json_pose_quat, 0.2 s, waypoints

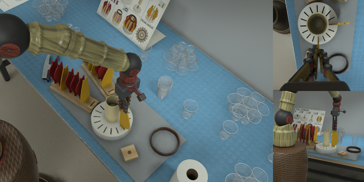R 616 -36 1073, -1 0 -100, 95 31 0, 3. Base. Camera 293 -598 2096, 32 49 -81, 90 -44 9
{"arm": {"position": [0.616, -0.036, 1.073], "rotation": [0.003, -0.586, -0.810, 0.001], "gripper": 0.003}, "base": [0.000, 0.000, 0.000]}

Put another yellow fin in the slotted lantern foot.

{"arm": {"position": [0.617, -0.036, 1.068], "gripper": 0.000}}
